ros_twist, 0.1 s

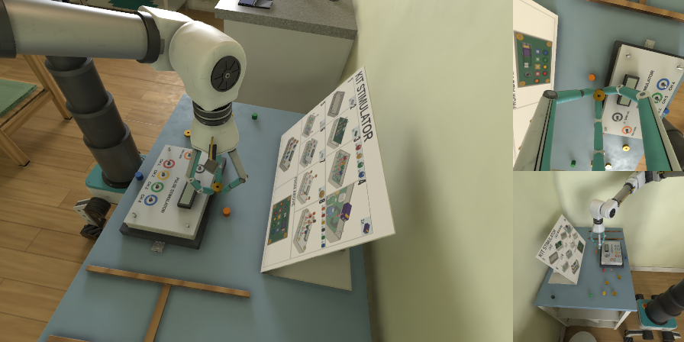R 528 -318 83, 0 0 -100, -95 31 0, 18, tips 0 -15 198, 14 8 199, -13 8 199. Base. Camera 627 -631 557, -4 62 -78, 98 16 8

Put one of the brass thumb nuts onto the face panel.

twist: {linear: {x: -0.066, y: -0.151, z: -0.003}, angular: {x: -0.02, y: -0.01, z: 1.45}}
gripper: {position: 0.003}
thumb: {thumb_x: 0.000, thumb_y: 0.000, thumb_z: 0.000}
index: {index_x: 0.000, index_y: 0.000, index_z: 0.000}
middle: {middle_x: 0.000, middle_y: 0.000, middle_z: 0.000}
cmd_vel: {linear: {x: 0.000, y: 0.000}, angular: {z: 0.00}}
